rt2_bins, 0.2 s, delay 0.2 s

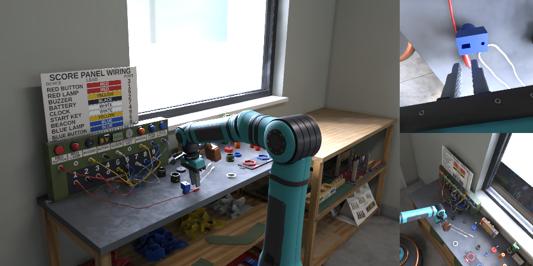R 570 -80 890, 0 -17 -99, 100 2 0, 18. Camera -524 739 1508, 76 -58 -28, -61 -80 1

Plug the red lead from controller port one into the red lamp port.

0 128 128 126 128 128 128 214
